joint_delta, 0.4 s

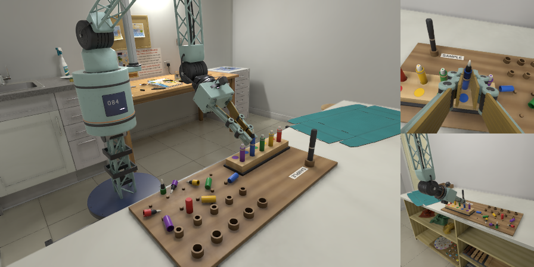R joints -13 57 121 14 -53 0, 925 144 107, 82 0 -57, 0 -100 0, 15. Torso joints 227. Base. Camera 1399 -447 440, -72 58 -39, 64 76 -5

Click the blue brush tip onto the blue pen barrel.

R500506493502511497485 B500500500
